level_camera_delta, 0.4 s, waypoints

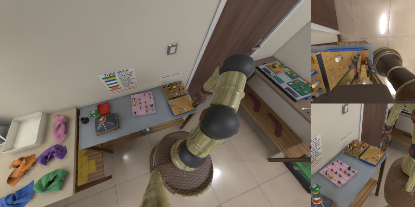R 399 932 489, 0 100 0, 32 0 -95, 12. Camera 999, 0 88 48, 100 0 0

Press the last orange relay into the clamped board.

R498500500500499500488
